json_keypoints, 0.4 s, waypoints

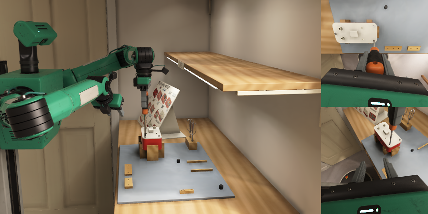R 419 -96 252, 20 74 -64, 96 -27 -1, 46. L 533 17 265, 0 1 -100, -9 -100 0, 33. Base. Camera 595 -1499 577, 0 98 -21, 100 -1 -1
{"right": {"points": [394.8, -185.0, 329.5, 387.4, -87.4, 252.6, 451.2, -105.4, 252.1]}, "left": {"points": [533.5, 16.9, 385.0, 530.7, -8.7, 264.9, 535.4, 43.7, 265.2]}, "base": [0.0, 0.0, 0.000]}

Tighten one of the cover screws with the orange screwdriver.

{"right": {"points": [394.9, -184.9, 329.5, 387.5, -87.3, 252.6, 451.3, -105.4, 252.1]}, "left": {"points": [534.2, 18.5, 385.7, 550.5, 4.9, 265.7, 518.0, 32.6, 265.8]}}
